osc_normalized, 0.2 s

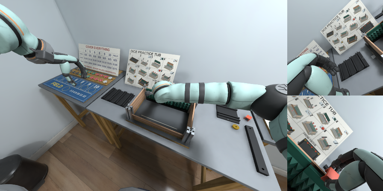R 619 -20 143, 36 -10 -93, 90 -24 38, 17, tips 13 24 104, 21 54 105, 5 55 105. L 430 332 322, 0 0 -100, -100 0 0, 40, tips 13 -13 105, 20 -65 106, 6 -66 106. Base. Camera 170 20 515, 72 17 -67, 20 -98 -3

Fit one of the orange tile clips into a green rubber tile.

[0.004, -0.008, -0.010, 0.015, -0.009, -0.028, 0.93, 0.000, 0.000, 0.000, 0.000, 0.000, 0.000, 0.000, 0.000, 0.000, 0.000, 0.000, 0.000, 0.000, 0.000, 0.000, -0.01, 0.000, 0.000, 0.000, 0.000, 0.000, 0.000, 0.000, 0.000, 0.000, 0.000, 0.000, 0.000]
